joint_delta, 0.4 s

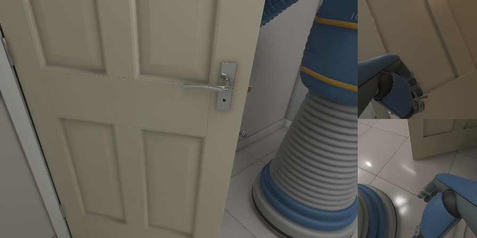R joints 60 10 -6 64 96 -32 -112, 335 -317 393, -57 21 -79, 80 34 -49, 154, tips 26 -17 196, 37 167 198, 7 168 200, -22 168 194. L joints 98 -14 55 77 44 102 -39, 791 -71 1029, 60 24 -76, -57 -54 -62, 10, tips 27 -57 198, 37 -94 199, 7 -91 199, -22 -88 194. Torso joints 341. Camera 1195 566 1265, -39 -77 -51, -90 44 3

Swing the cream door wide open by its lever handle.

R501499500500500501500500t500500500i500500500r500500500 L527575467569455432506490t502475491i499513496m501505498r500500500
